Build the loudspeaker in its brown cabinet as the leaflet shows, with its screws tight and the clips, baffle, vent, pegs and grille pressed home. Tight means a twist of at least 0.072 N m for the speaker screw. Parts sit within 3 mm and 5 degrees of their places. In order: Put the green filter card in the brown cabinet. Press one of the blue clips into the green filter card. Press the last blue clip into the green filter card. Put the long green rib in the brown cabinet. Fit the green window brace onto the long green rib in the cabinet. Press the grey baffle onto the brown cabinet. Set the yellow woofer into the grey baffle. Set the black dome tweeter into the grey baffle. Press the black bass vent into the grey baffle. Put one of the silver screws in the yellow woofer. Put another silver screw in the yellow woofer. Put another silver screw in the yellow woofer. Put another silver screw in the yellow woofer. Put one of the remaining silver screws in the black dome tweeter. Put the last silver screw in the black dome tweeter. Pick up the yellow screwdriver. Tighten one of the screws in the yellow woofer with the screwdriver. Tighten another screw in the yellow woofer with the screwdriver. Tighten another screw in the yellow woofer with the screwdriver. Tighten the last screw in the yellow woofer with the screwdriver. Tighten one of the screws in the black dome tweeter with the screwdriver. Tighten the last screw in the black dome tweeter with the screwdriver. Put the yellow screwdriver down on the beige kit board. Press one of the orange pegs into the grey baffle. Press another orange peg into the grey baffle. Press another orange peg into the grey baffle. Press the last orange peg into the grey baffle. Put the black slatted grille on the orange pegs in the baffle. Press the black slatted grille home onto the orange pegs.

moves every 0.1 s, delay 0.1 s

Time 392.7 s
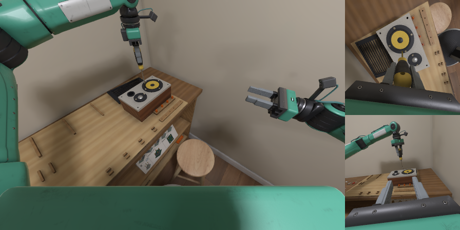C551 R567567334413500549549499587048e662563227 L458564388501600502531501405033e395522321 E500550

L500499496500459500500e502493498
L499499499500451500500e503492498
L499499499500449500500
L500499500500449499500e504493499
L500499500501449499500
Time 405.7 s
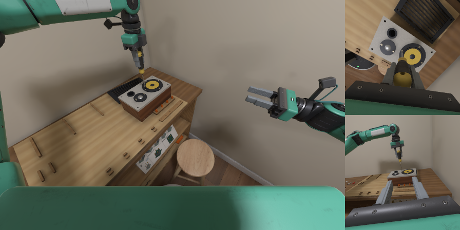C551 R567567334413500549549499587048e662563227 L459567386501600501534499594033e397511317 E500550

L499501498500559499500
L499501498501559500500e497512504
L499501498501559500500
L499501499500559500500e498512505
L499501499500559499500
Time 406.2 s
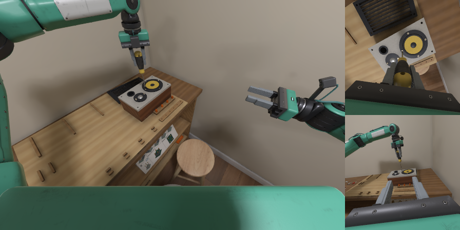C551 R567567334413500549549499587048e662563227 L459567386501600501596499528033e395517318 E500550

L498501499500559499500e498511504
L498501498501559499500
L499501498501559500500e498510503
L499501499500559500500
L498501500500559499500e500510504
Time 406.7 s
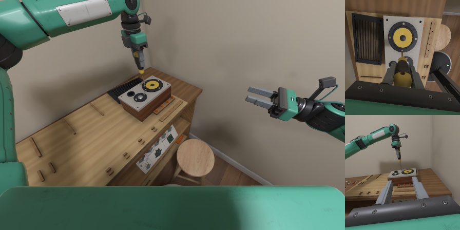C551 R567567334413500549549499587048e662563227 L459567386501600501573500431033e394522320 E500550

L498501499500559499500
L498501499501559499500e499509503
L499501499500558499500
L499501500500558499500e500509503
L499501499500559499500
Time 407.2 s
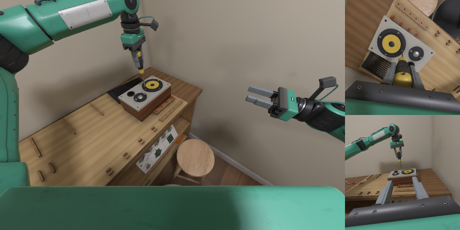C551 R567567334413500549549499587048e662563227 L459567386501600500468501405033e393526321 E500550

L499501499501559499500e499509503
L499501499500559499500
L499501500500559499500e501508503
L499501500500559499500
L499501500500555499500
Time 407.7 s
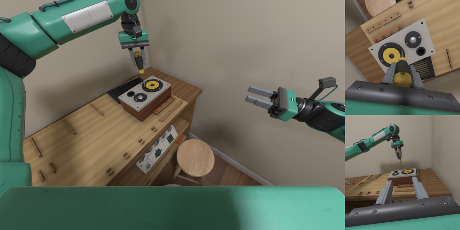C551 R567567334413500549549499587048e662563227 L459568386501600500402501480033e393529322 E500550

L499501499500536499500e500504501
hold
hold
L499501499500501500500
L499500499500500500500
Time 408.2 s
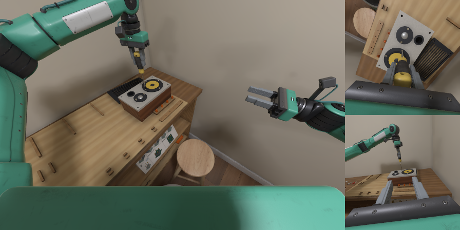C551 R567567334413500549549499587048e662563227 L459568386501600501405501532033e393530323 E500550

L499498499500494500500
L499496499500485499500
L499496498500468499500
L499497498500453500500e500495498
L499498498500446500500
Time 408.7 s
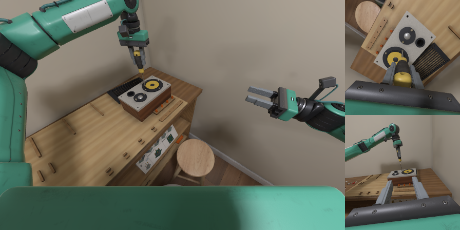C551 R567567334413500549549499587048e662563226 L459567386502600500401502517033e393530322 E500550

L499498498500444500500
L498499498500444500500e502492499
L499499499500444500500
L500499498500444500500
L499499498499444500500e503495500
